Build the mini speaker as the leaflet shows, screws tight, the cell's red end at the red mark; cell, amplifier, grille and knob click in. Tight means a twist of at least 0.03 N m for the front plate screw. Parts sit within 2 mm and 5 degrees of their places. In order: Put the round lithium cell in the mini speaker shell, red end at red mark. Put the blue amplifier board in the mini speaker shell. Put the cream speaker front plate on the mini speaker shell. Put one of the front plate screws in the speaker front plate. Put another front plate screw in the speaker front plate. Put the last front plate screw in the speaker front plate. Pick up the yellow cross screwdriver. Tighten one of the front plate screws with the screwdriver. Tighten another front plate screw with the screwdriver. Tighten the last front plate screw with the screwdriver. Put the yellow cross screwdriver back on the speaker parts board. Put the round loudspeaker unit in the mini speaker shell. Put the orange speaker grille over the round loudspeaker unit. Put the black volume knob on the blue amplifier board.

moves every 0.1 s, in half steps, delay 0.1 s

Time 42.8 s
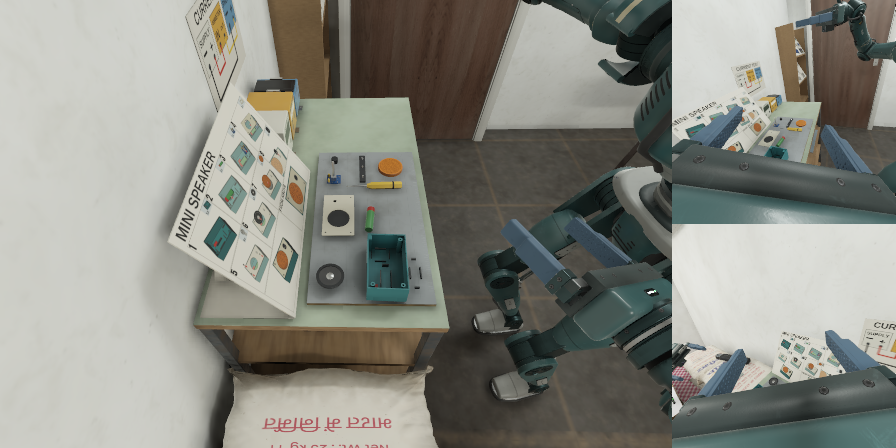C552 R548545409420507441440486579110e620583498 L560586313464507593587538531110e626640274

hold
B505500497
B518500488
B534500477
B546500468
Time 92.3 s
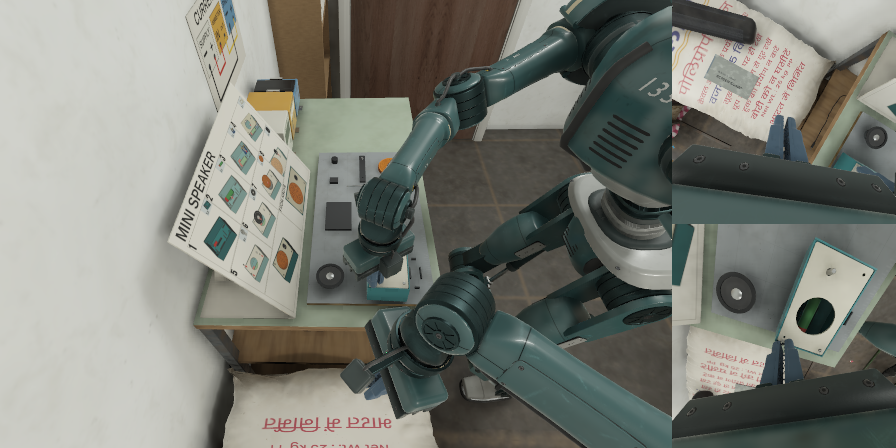C552 R516650329500600500585500552004e556597393 L510635279467594491473500596004e589587240

R500500500500500500500
hold
R503504504
R505508503
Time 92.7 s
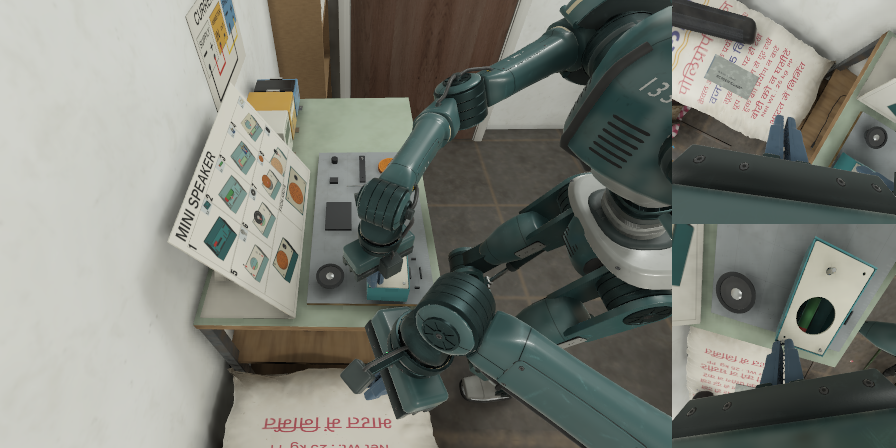C552 R516650329500600500586500552004e556597393 L510635279467594491473500596004e589587240

R503510504
R500508500
R500508500
R500508500
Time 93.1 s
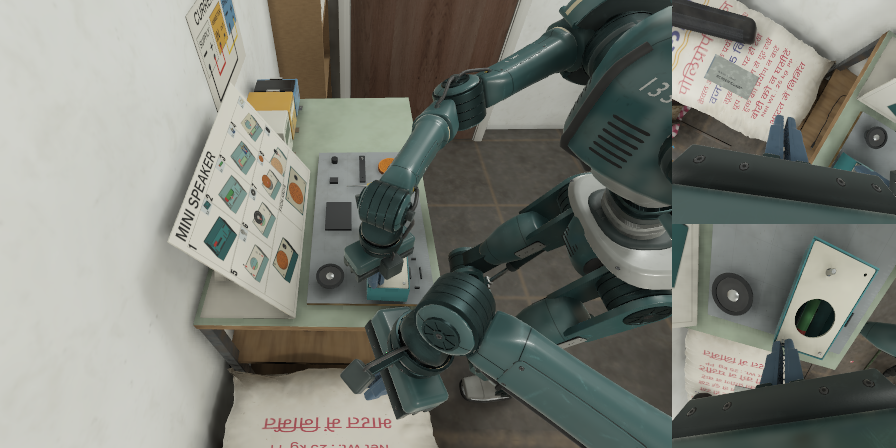C552 R517652329500600500586500552004e556598394 L510635279467594491473500596004e590587240

R500506500
R502504500
R502502500
R498502500
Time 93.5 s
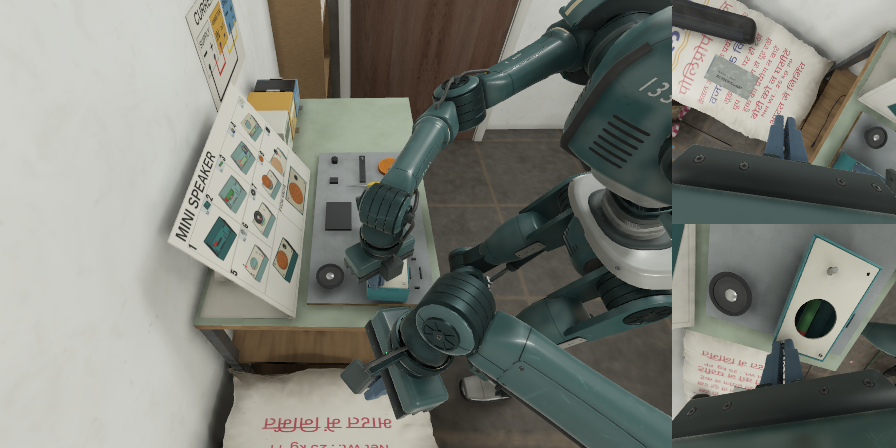C552 R517653329500600500586500552004e556599394 L510635279467594491473500596004e590587240

R498504500
R500506500
hold
hold
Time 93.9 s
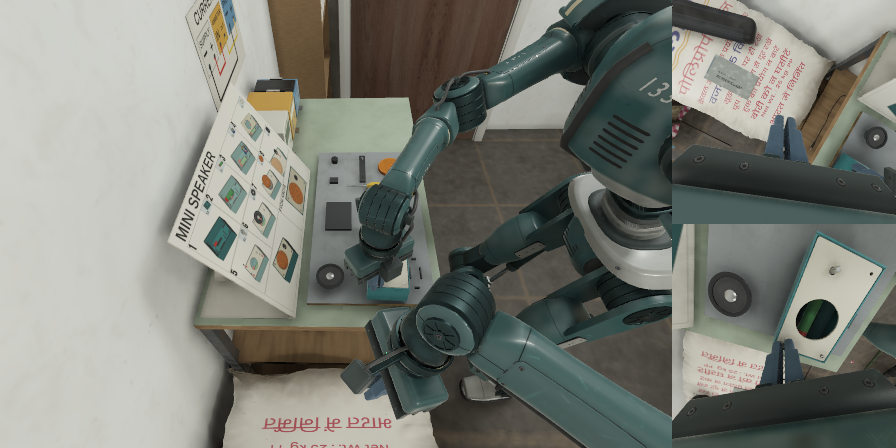C552 R517654329500600500586500552004e556599393 L510635279467594491473500596004e589587240

R500502500502500500510
hold
hold
hold
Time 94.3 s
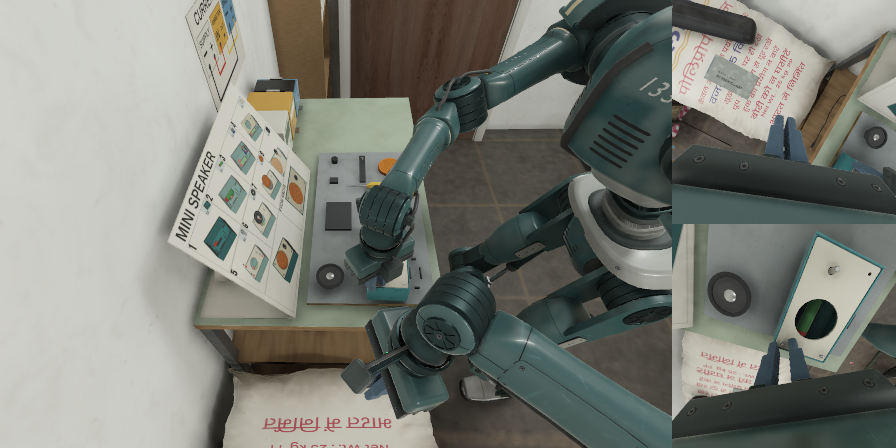C552 R517654329500600501586499552014e556599393 L510635279467594491473500596004e589587240

R498500500
R499486508500498500500
R500472520498494500500
R500462549498484500500
R499462577498474502500
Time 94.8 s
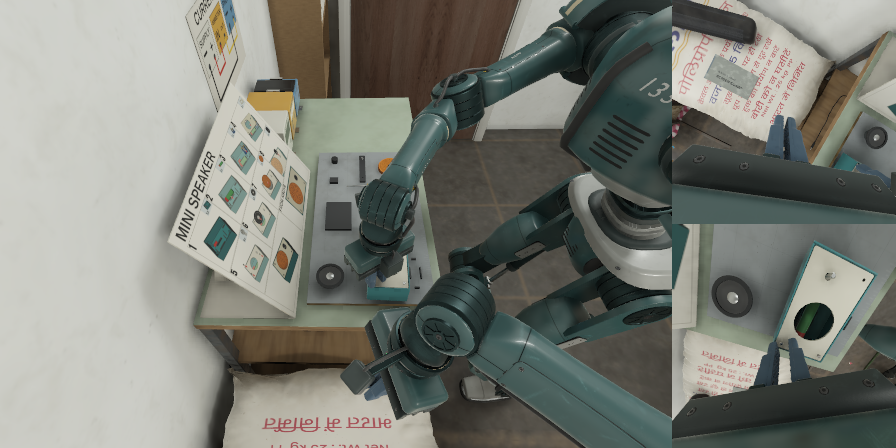C552 R517651331500600500585500553014e555599396 L510635279467594491473500596004e589587240

R497470600497466509500
R497478612497462517500
R497486618496460525500
R496492616497460527500
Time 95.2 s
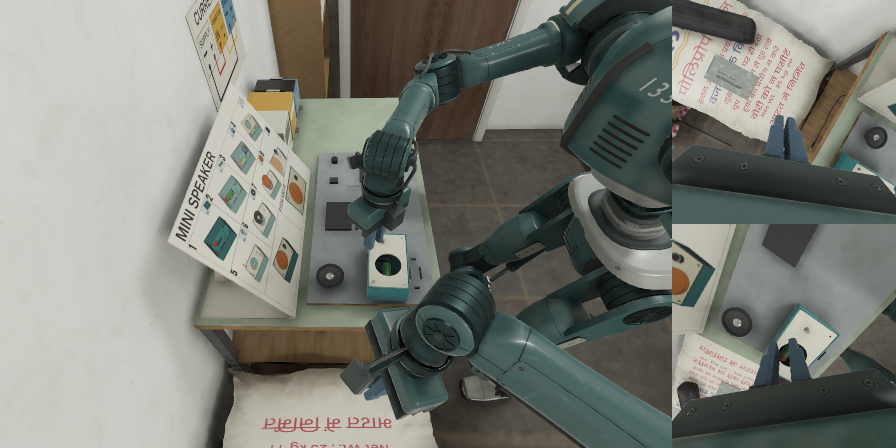C552 R516644350493600497570507571014e549600420 L510635279467594491473500596004e590587240

R497496618498460525500
R498498618501462518500
R501500620506462509500
R501500620510462500500
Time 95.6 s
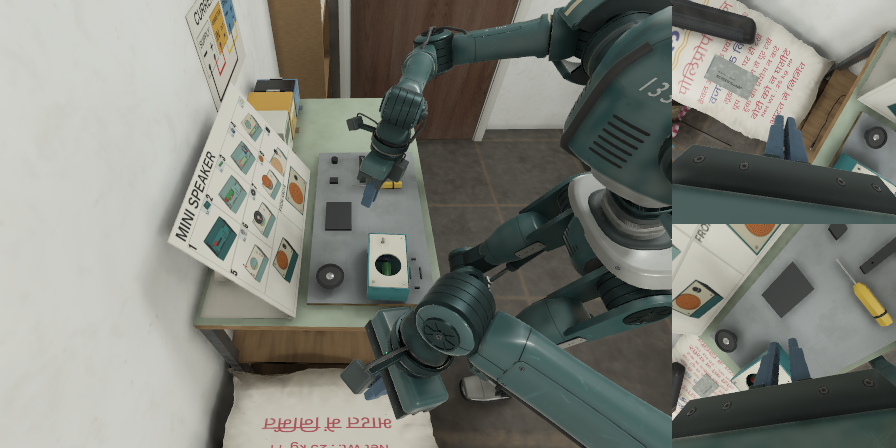C552 R515643379477597490541519589014e556600456 L510635279467594491473500596004e590587240

R505502619512462490500
R507504621515462481500
R507510621516460477500
R506516617514460477500
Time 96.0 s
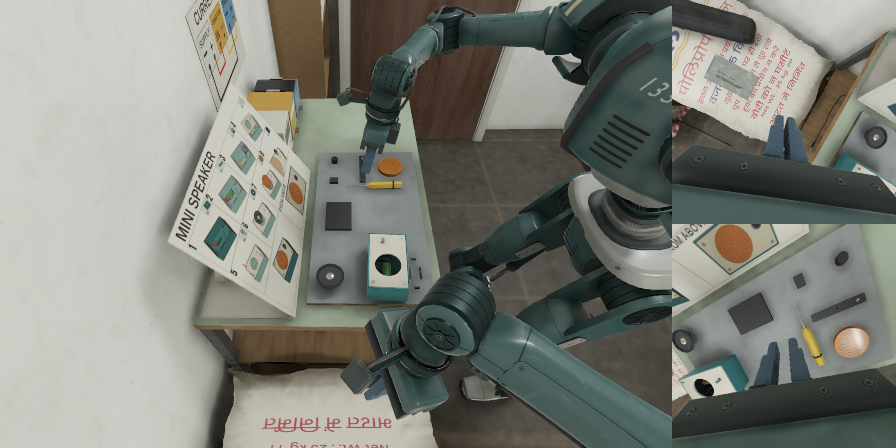C552 R515644401485599493518509598014e563598469 L510635279467594491473500596004e590587240

R507530610511464480500
R507542598508468486500
R505550574503476493500
R501548551502484498500
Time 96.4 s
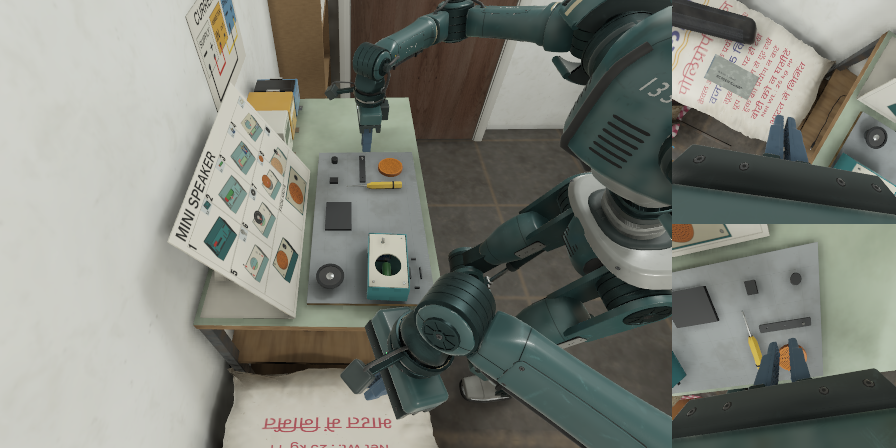C552 R516651427500600500490500599014e572597479 L510635279467594491473500596004e590587240

R499542529502490500500
R498532513
R501520504
hold
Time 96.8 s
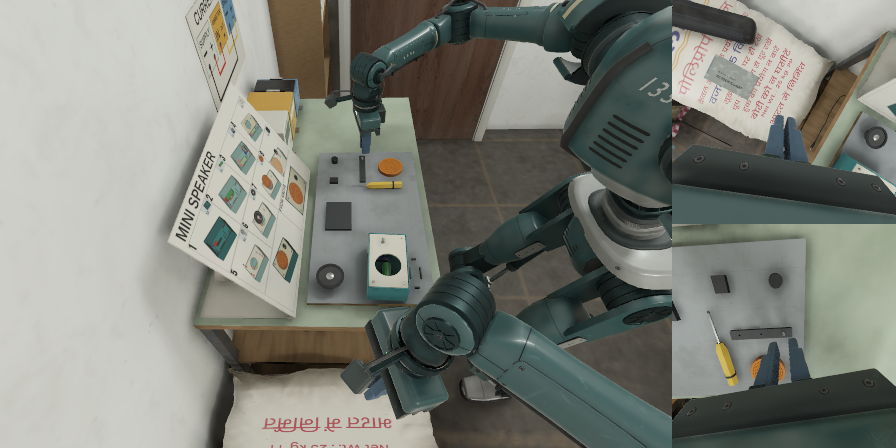C552 R516659432501600500484500599014e573599480 L510635279467594491473500596004e590587240

hold
hold
R498512498
R498524498
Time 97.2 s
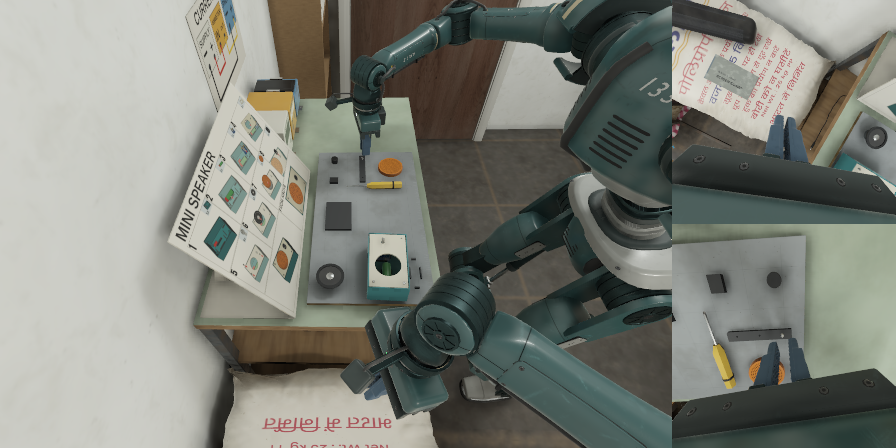C552 R516659432500600500484500599014e573599480 L510635279467594491473500596004e589587240

R500530498
R500524500
R500514500
R500504498500500500486
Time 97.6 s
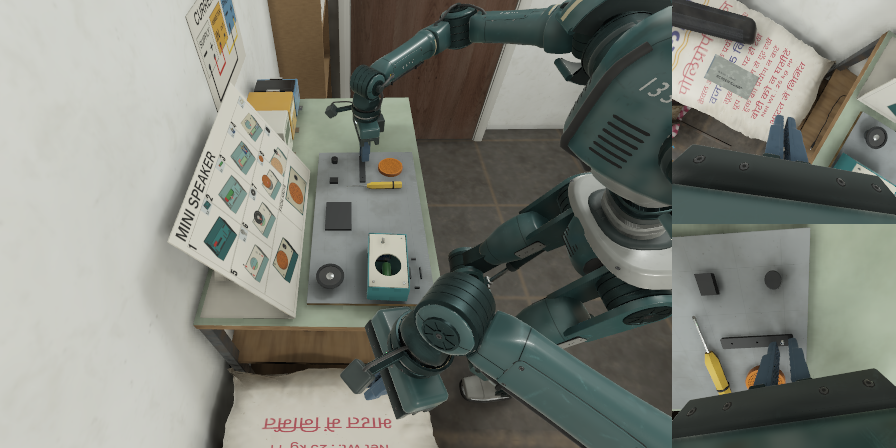C552 R516665432500600500484500599014e573601479 L510635279467594491473500596004e589587240

hold
R500500500
hold
R500498500
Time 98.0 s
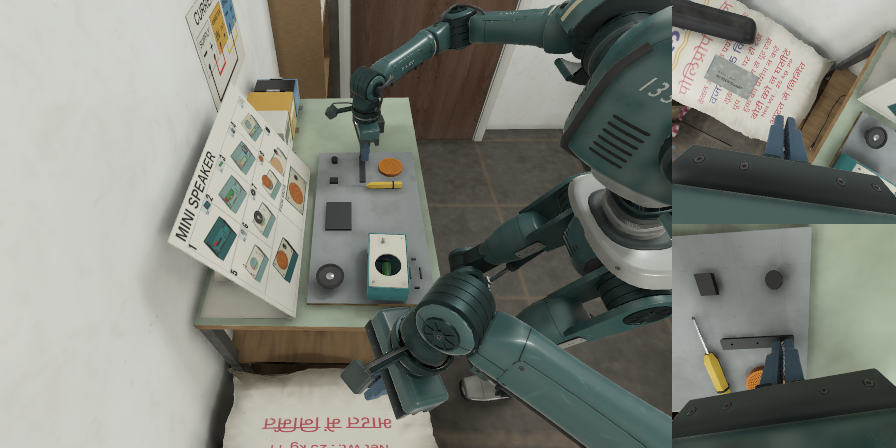C552 R516665432501600500484500599004e573602479 L510635279467594491473500596004e589587240

R500492500
R500482500
R501474496
R503470485
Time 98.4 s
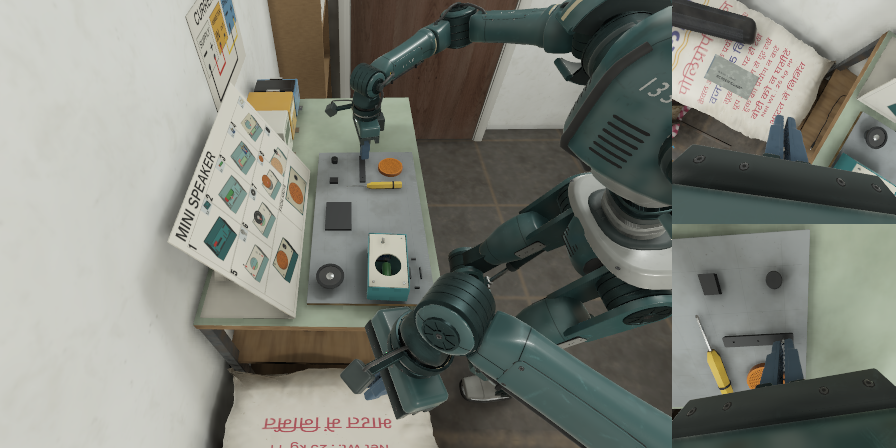C552 R516663432501600500484500599004e573601480 L510635279467594491473500596004e589587240

R507476460500498498500
R513480433500496498500
R519480409500494500500
R522476397500494500500
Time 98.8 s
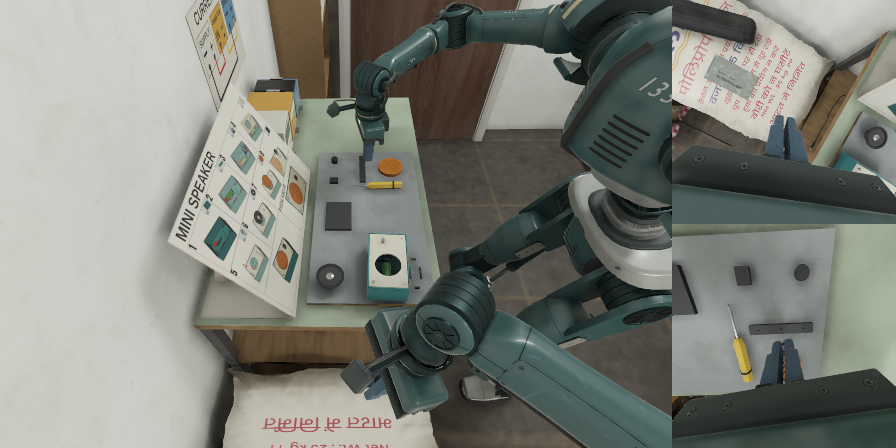C552 R518658422501600500482500598004e570600477 L510635279467594491473500596004e589587240

R523474390500496500500
R523472388500496500500
R521470389498494500500
R523468388498494500500
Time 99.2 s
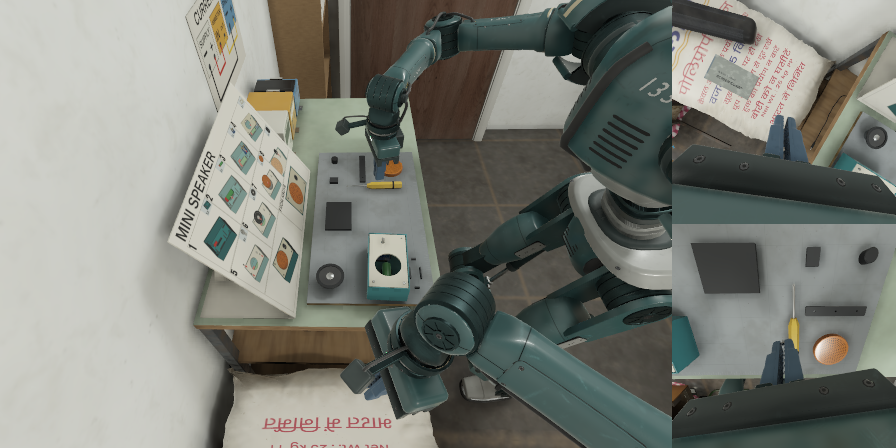C552 R524652398501600500478500598004e561601466 L510635279467594491473500596004e589587240

R523470390500494500500
R523474388500494500500
R521482389500496500500
R520492397500496500500
